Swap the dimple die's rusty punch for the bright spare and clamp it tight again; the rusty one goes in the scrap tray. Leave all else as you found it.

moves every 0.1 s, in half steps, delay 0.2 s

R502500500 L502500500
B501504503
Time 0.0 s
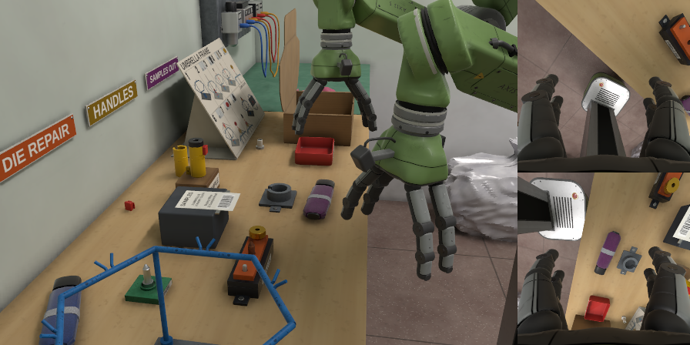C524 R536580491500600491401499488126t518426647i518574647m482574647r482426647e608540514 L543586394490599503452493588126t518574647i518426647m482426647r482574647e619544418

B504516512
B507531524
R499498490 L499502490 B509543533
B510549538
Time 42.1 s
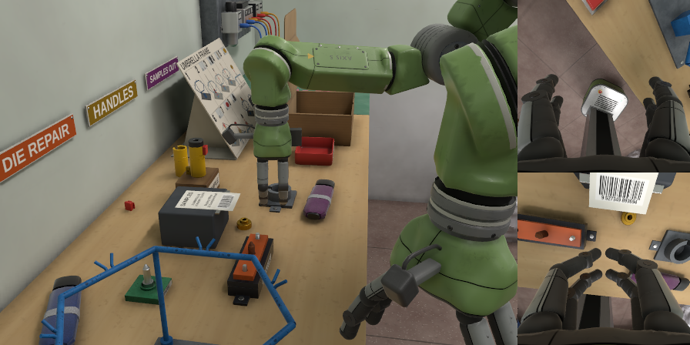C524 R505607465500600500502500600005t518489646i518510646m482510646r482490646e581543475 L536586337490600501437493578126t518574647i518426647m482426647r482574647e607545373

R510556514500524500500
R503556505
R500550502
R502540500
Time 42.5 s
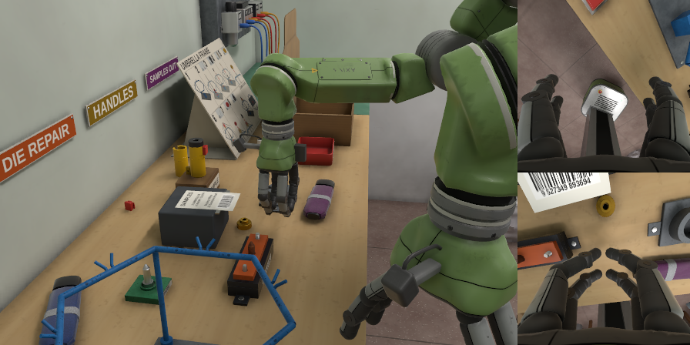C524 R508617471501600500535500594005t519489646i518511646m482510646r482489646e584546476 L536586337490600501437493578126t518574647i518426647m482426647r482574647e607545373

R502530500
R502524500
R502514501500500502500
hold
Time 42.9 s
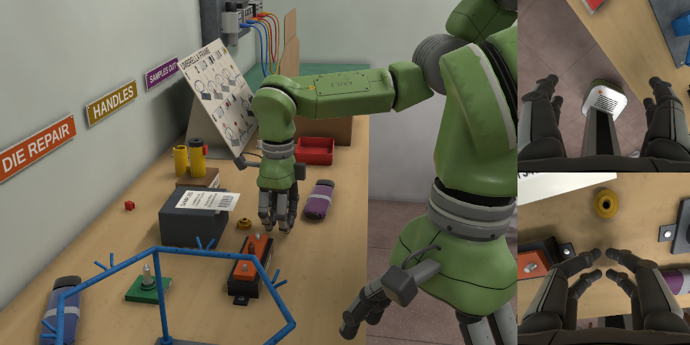C524 R508625471501600500534500594005t519489646i518511646m482510646r482489646e583548476 L536586337490600501437493578126t518574647i518426647m482426647r482574647e607545373

hold
R493494506503494514500t500497500i500503500m500504500r500497500
R487492512508490525500t500491500i500509500m500509500r500491500
R485490514510488530500t500486500i500514500m500514500r500486500
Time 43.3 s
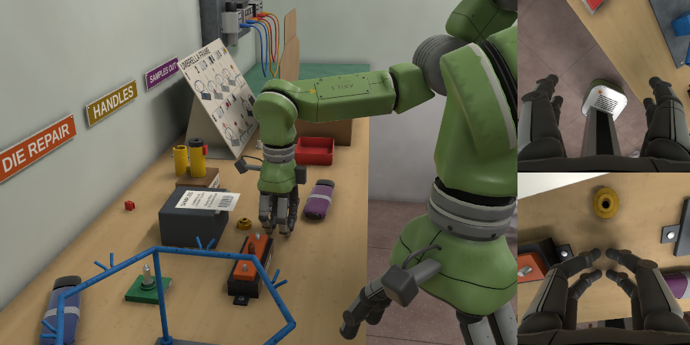C524 R508627471500600500534500594005t519489646i518511646m482510646r482489646e583548476 L536586337490600501437493578126t518574647i518426647m482426647r482574647e607545373

R485490514508486533500t500486500i500514500m500514500r500486500
R486492516509486535500
R486492516509486535500
R485492514507488535500
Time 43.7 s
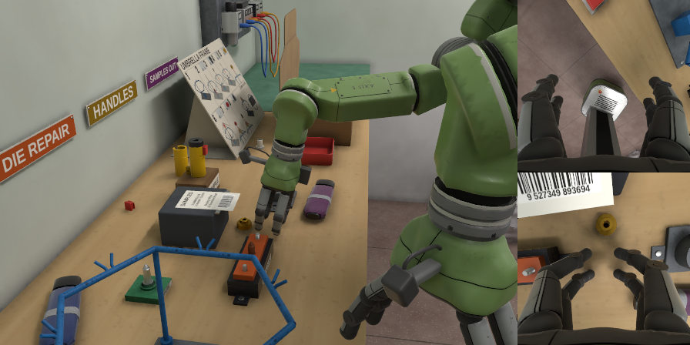C524 R503625474476597506524500597035t519474646i518525646m482525646r482475646e592549476 L536586337490600501437493578126t518574647i518426647m482426647r482574647e607545373

R487494512507490535500
R486496510507492535500
R487500507505496536500
R491502504505500536500
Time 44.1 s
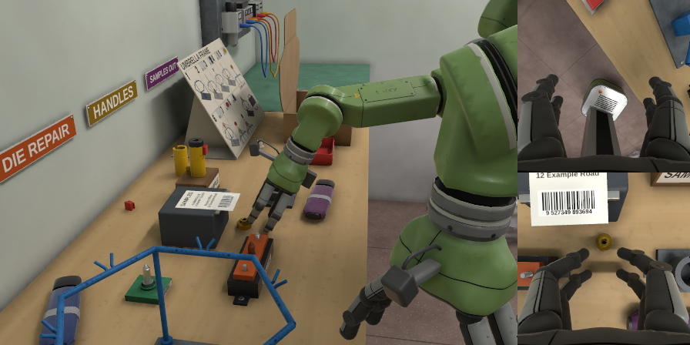C524 R500623477455589508517500599040t519472646i518527646m482528646r482473646e603550477 L536586337490600501437493578126t518574647i518426647m482426647r482574647e607545373

R490502502505500536500
R488502503505500534500
R486502502504500530500
R478502502504498522500
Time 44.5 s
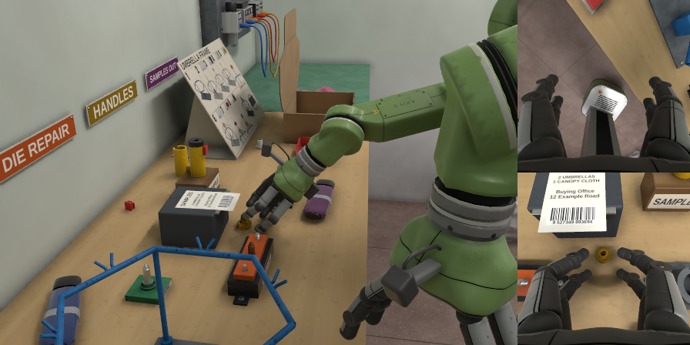C524 R496623478432572511516500599040t519472646i518528646m482528646r482473646e610551478 L536586337490600501437493578126t518574647i518426647m482426647r482574647e607545373

R472506505503498514500
R472504505
R481504505
R490500502
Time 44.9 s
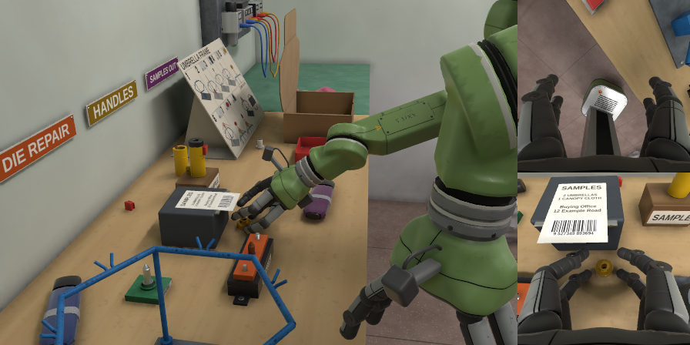C524 R490624479422562512515499599040t519472646i518528646m482528646r482473646e609553478 L536586337490600501437493578126t518574647i518426647m482426647r482574647e607545373

hold
hold
hold
hold
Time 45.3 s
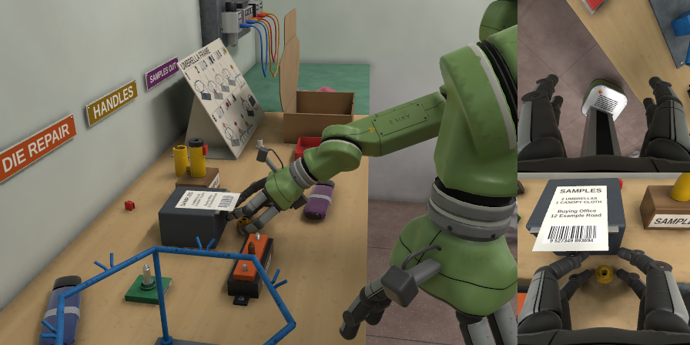C524 R488624479422562512515500599040t519472646i518528646m482528646r482473646e607553477 L536586337490600501437493578126t518574647i518426647m482426647r482574647e607545373

Rt500505500i500496500m500496500r500504500
R502500501498500500500
Rt500505500i500496500m500496500
Rt500505500i500496500m500496500r500504500
R502500501t500504500i500496500m500496500r500504500
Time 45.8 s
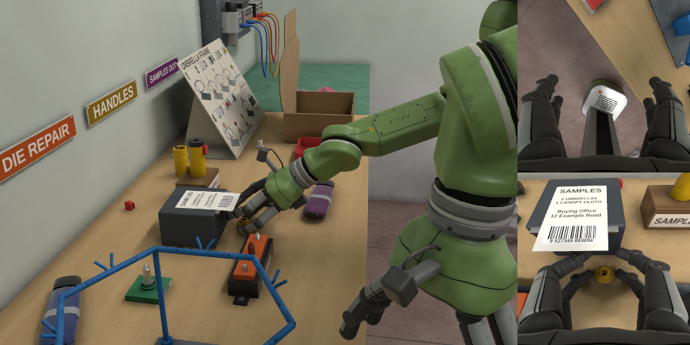C524 R488624479422561512515500599032t519476646i518524646m482525646r482476646e607553477 L536586337490600501437493578126t518574647i518426647m482426647r482574647e607545373

Rt500505500i500496500m500496500r500504500
Rt500504500i500496500m500496500r500504500
Rt500504500i500496500m500495500r500499500
Rt500504500i500496500m500501500r500499500
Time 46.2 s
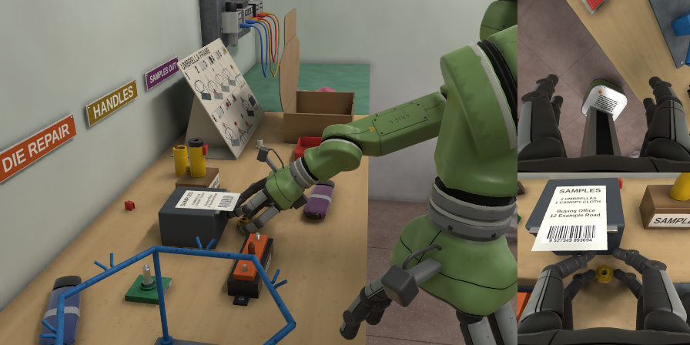C524 R488624479422561512515500599022t519482646i518520646m482523646r482479646e607553477 L536586337490600501437493578126t518574647i518426647m482426647r482574647e607545373

Rt500504500i500496500m500501500
Rt500504500i500496500m500501500
Rt500504500i500496500
Rt500504500i500496500
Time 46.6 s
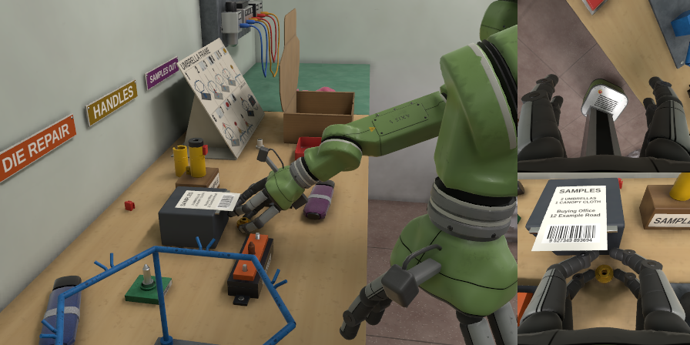C524 R488624479422562512515500599013t519487646i518515646m482523647r482478646e607553477 L536586337490600501437493578126t518574647i518426647m482426647r482574647e607545373

Rt500504500i500496500
Rt500504500i500496500
Rt500504500i500496500
Rt500503500i500496500
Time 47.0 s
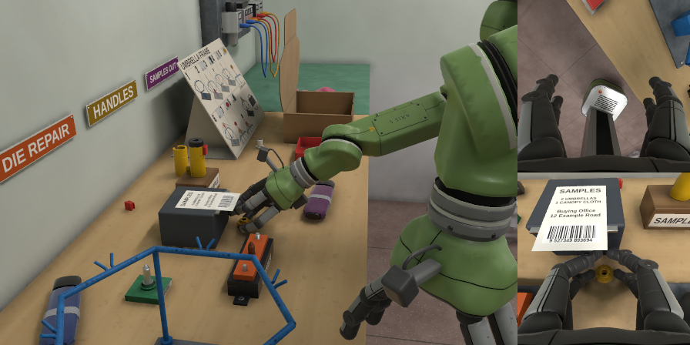C524 R488624479422562512515500599004t519491646i518511646m482523647r482478646e607553477 L536586337490600501437493578126t518574647i518426647m482426647r482574647e607545373

Ri500495500
Rt500501499i500498499m500497499r500502499
Rt500505498i500493497m500492498r500508498
Rt500506497i500493496m500491498r500508498
R502498501t500503499i500496498m500495499r500504499
R506496500
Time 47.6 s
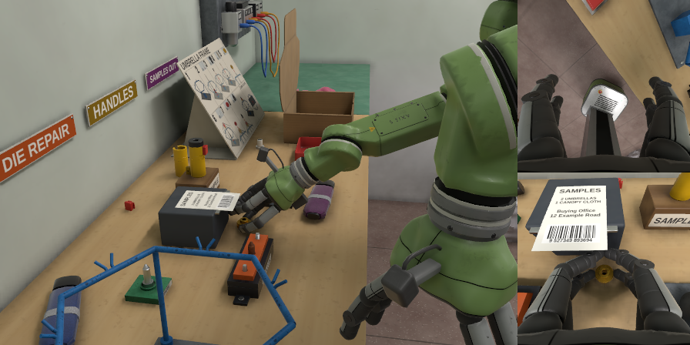C524 R488624479422562512515500599000t519495646i518507647m482522646r482479646e607553477 L536586337490600501437493578126t518574647i518426647m482426647r482574647e607545373

R514492498500502498500
R522488496499500494500
R530488496498500486500
R534488495496500478500
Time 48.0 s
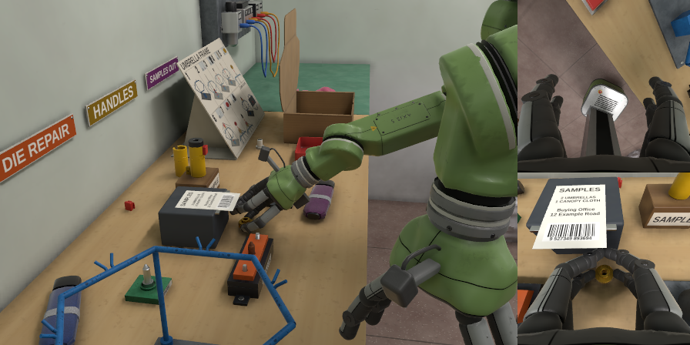C524 R490624479423562512515500599000t519495646i518508646m482521646r482479646e608553477 L536586337490600501437493578126t518574647i518426647m482426647r482574647e607545373

R530488494495500472500i500496498
R523492494495500466500
R517496494495500464500
R513498493493500465500
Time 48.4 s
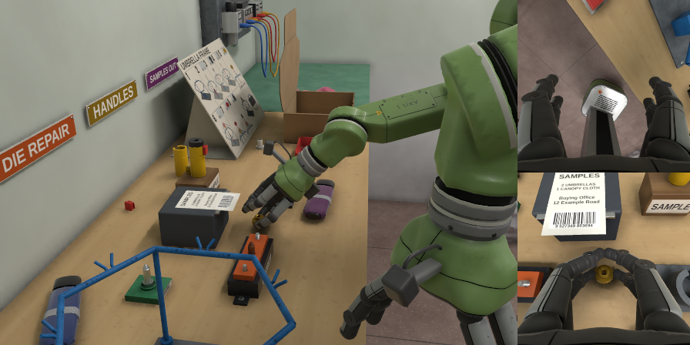C524 R496622478433573510515500599000t519495646i518508646m482521646r482479646e611551478 L536586337490600501437493578126t518574647i518426647m482426647r482574647e607545373

R511500493492500463500
R509500496494500462500
R511500495495500464500
R511500493495500464500
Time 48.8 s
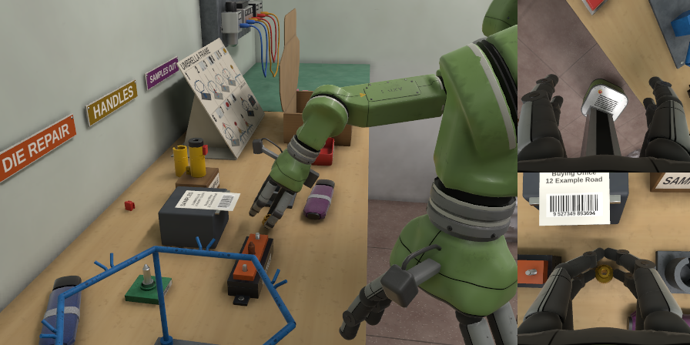C524 R500622476454589506515501599000t519495646i518508646m482521646r482479646e604550477 L536586337490600501437493578126t518574647i518426647m482426647r482574647e607545373

R509502494495500464500t500502499i500497499
R509502496495500464500
R508504498496500468500
R504506499497500472500
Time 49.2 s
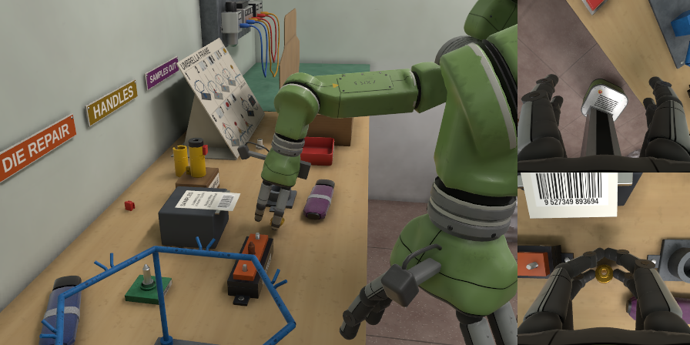C524 R503623475479598503515501599000t519495646i518508646m482521646r482479646e592549476 L536586337490599501437493578126t518574647i518426647m482426647r482574647e607545373

R500508500496500476500
R500506500497500482500
R500504500499500490500
R502504500499500496500
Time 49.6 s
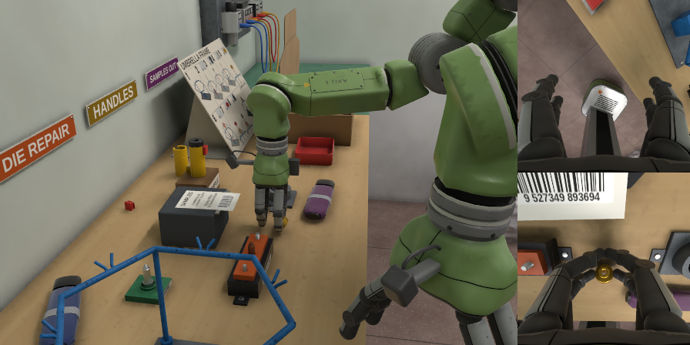C524 R504624474500600500515500599000t519495646i518508646m482521646r482479646e580547476 L536586337490600501437493578126t518574647i518426647m482426647r482574647e607545373

R500504500i500496498
R494502501
R492500502
R492502502
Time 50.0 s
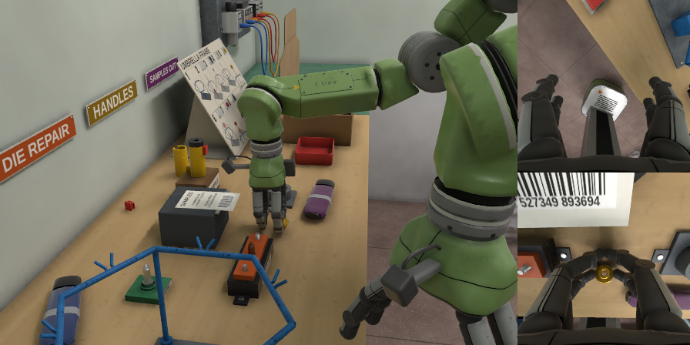C524 R504626474505600499515500599000t519495646i518508646m482521646r482479646e576546476 L536586337490599501437493578126t518574647i518426647m482426647r482574647e607545373

R490502502
R493502504
R497502503
hold
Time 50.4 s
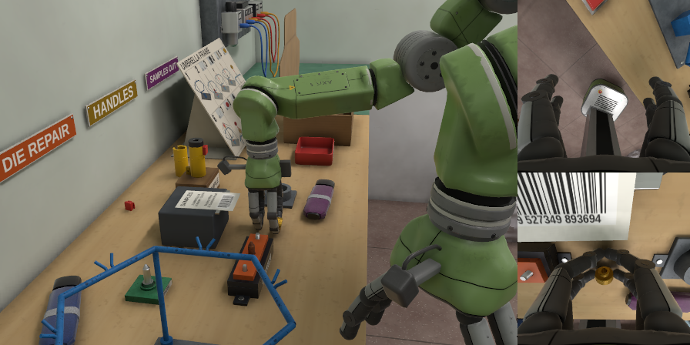C524 R502626474505600499515500599000t519495646i518508646m482521646r482479646e574546476 L536586337490600501437493578126t518574647i518426647m482426647r482574647e607545373

hold
hold
hold
Ri500497499
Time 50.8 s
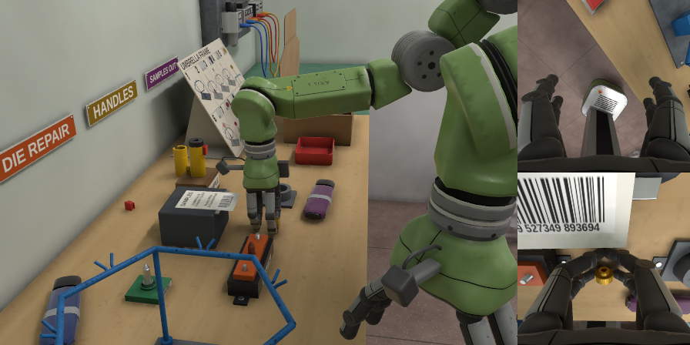C524 R501626474505600499515500599000t519495646i518508646m482521646r482479646e573546476 L536586337490600501437493578126t518574647i518426647m482426647r482574647e607545373

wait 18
Ri500496498
hold
hold
Rt500498499i500500499m500498499r500503499
R500500500t500488501i500510501m500502500r500498500
Rt500479501i500518501m500506501r500494501
Rt500480501i500519501m500506501r500493501
R502496501t500489499i500512500m500505500
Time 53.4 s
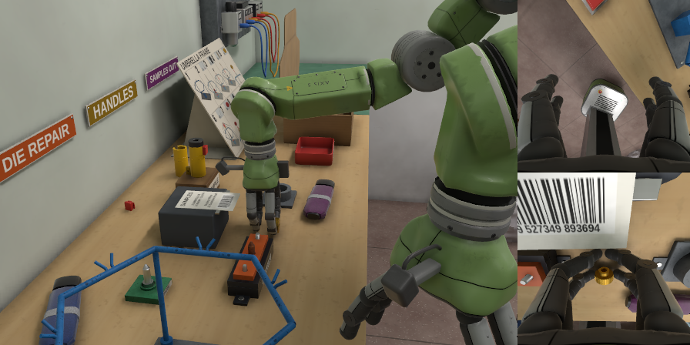C524 R501626474505600499515500599009t519487647i518512646m482522646r482478646e573546476 L536586337490600501437493578126t518574647i518426647m482426647r482574647e607545373

Rr500497500
R504496501502500510500
R506496499504500524500
R510494498505500534500
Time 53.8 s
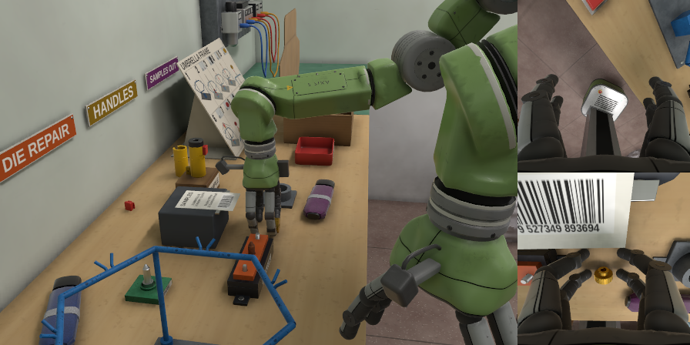C524 R501626475505600499515500599039t519472646i518527647m482527647r482472647e573546476 L536586337490600501437493578126t518574647i518426647m482426647r482574647e607545373

R510492499505500536500
R510494499505500536500
R508496500506500538500
R508498500506500538500
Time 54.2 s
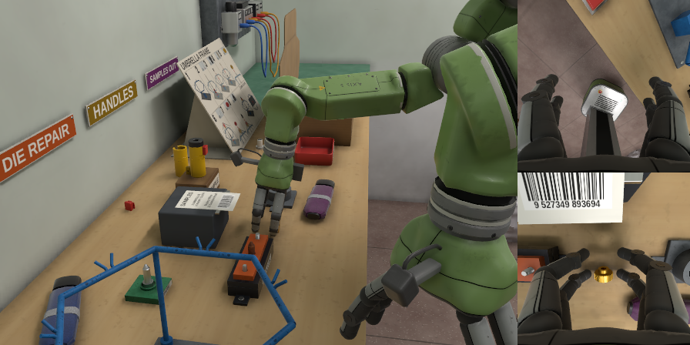C524 R502625474480598503515500599039t519472646i518528647m482528646r482472647e588549476 L536586337490600501437493578126t518574647i518426647m482426647r482574647e607545373

R508496500506500538500
R510496499506500538500
R510496499506500538500
R510498499505500536500
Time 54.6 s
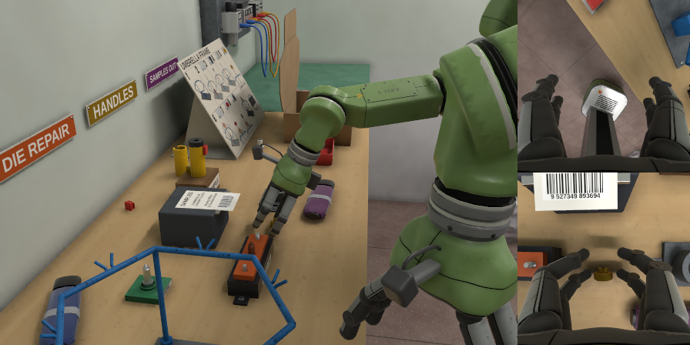C524 R503624474455589507515500599039t519472646i518528647m482528646r482472647e604550477 L536586337490600501437493578126t518574647i518426647m482426647r482574647e607545373

R510500499505500536500
R510500499505500536500
R510500499504500532500
R506498499504500522500
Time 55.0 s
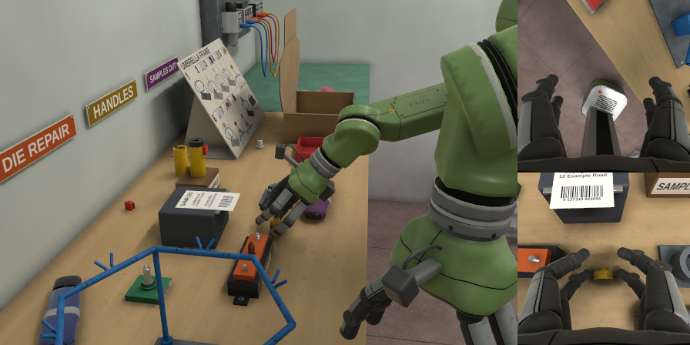C524 R504623474433574510516500599039t519472646i518528647m482528646r482472647e616550479 L536586337490600501437493578126t518574647i518426647m482426647r482574647e607545373

hold
hold
hold
Ri500499500m500499500r500502500
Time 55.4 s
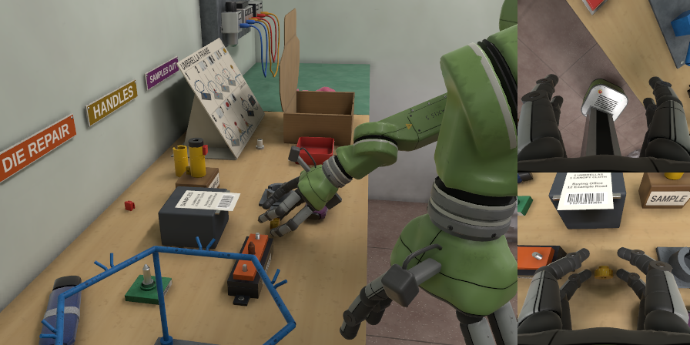C524 R504623474424564512516500599039t519472646i518528647m482528646r482472647e620550482 L536586337490600501437493578126t518574647i518426647m482426647r482574647e607545373

Rt500504500i500495500m500495500r500506500
hold
Rt500504500i500495500m500495500r500506500
Rt500504501i500495500m500496500r500506500
Rt500504501i500495500m500496500r500506500
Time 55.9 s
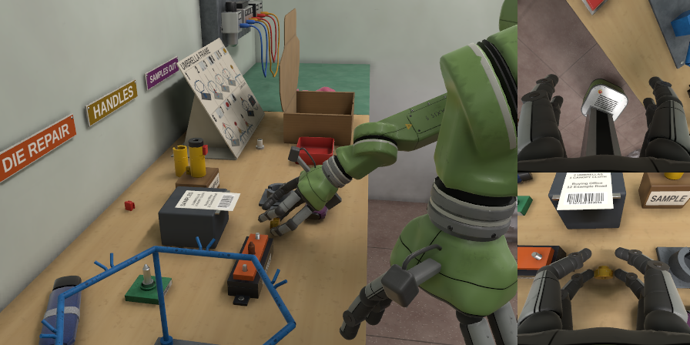C524 R504623474425564512516500599032t519476646i518524647m482524646r482477647e620550482 L536586337490600501437493578126t518574647i518426647m482426647r482574647e607545373

Rt500504500i500495500m500496500r500500499
Rt500506500i500495500m500501500r500499499
Rt500506500i500495500m500501500
Rt500505500i500495500m500501500
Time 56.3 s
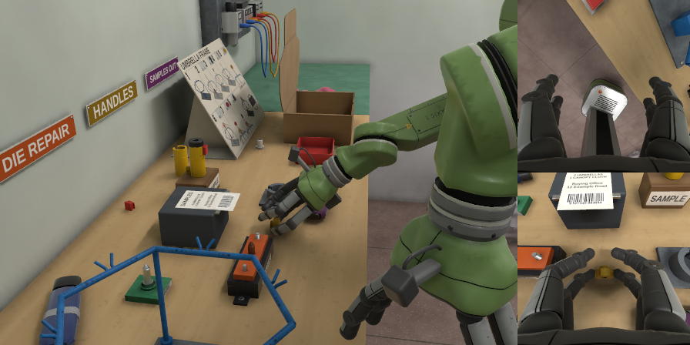C524 R504623474425565512516500599022t519481647i518518647m482522647r482479647e620550482 L536586337490600501437493578126t518574647i518426647m482426647r482574647e607545373

Rt500506500i500495500
Rt500505500i500495500
Rt500505500i500495500
Rt500505500i500495500
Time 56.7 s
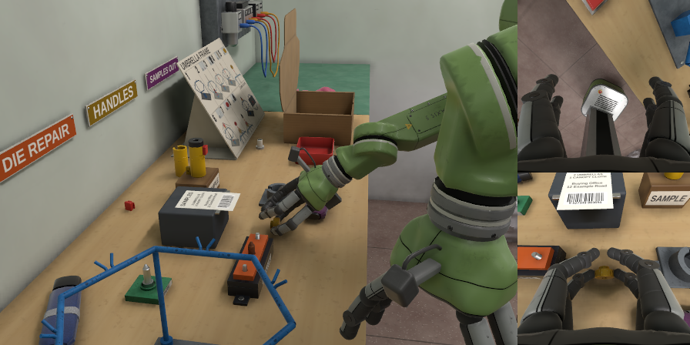C524 R505623474425565512516500599008t519488647i518512647m482523647r482478646e620550482 L536586337490600501437493578126t518574647i518426647m482426647r482574647e607545373

Rt500505500i500495500
Rt500502499i500497499m500496499r500503500
Rt500505497i500492496m500490497r500509498
Rt500506497i500491496m500489497r500510497
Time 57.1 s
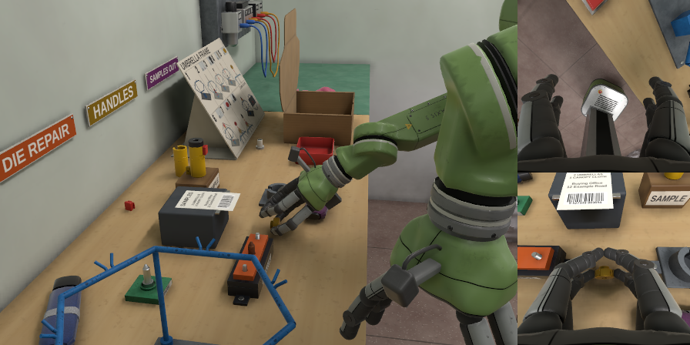C524 R504623474425565512516500599000t519494647i518508647m482523647r482478646e620550482 L536586337490600501437493578126t518574647i518426647m482426647r482574647e607545373

Rt500503499i500495498m500494499r500506499
hold
hold
Rr500506498
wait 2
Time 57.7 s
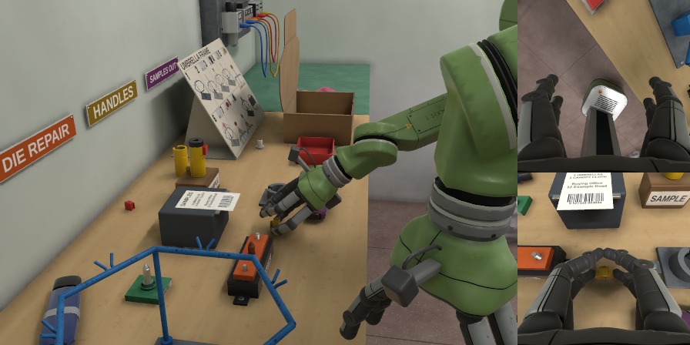C524 R504623474425565512516500599000t519494646i518506646m482521647r482479647e620550482 L536586337490600501437493578126t518574647i518426647m482426647r482574647e607545373

hold
Ri500496498
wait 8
Rt500502498
hold
Ri500496498
Rt500502499
hold
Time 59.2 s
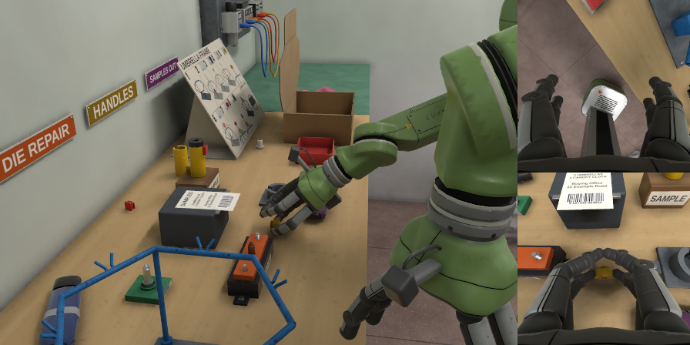C524 R505623474425565512516500599000t519494646i518507646m482521647r482480647e620550482 L536586337490600501437493578126t518574647i518426647m482426647r482574647e607545373

hold
hold
Ri500497499
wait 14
R502496500
R502492500
R499492502498498490500t500503499
R497492503496500478500
R496494501496500470500
R498498500495500464500
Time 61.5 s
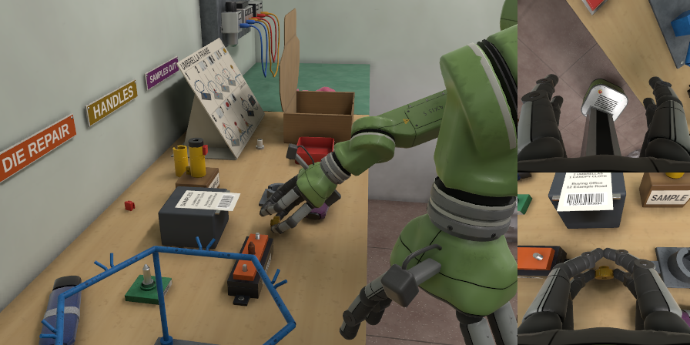C524 R504622474428568511515500599000t519493646i518506646m482521647r482480647e620550481 L536586337490600501437493578126t518574647i518426647m482426647r482574647e607545373

R498498500494500462500
R498498499495500464500
R498500500493500465500
R498502500492500463500
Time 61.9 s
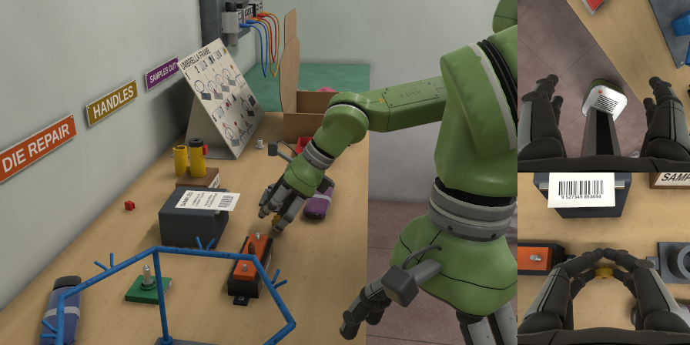C524 R504622474448585508515500599000t519494646i518506646m482521647r482480647e612549479 L536586337490600501437493578126t518574647i518426647m482426647r482574647e607545373

R498502500494500462500
R498502500495500464500
R499504502495500464500
R500504502495500464500
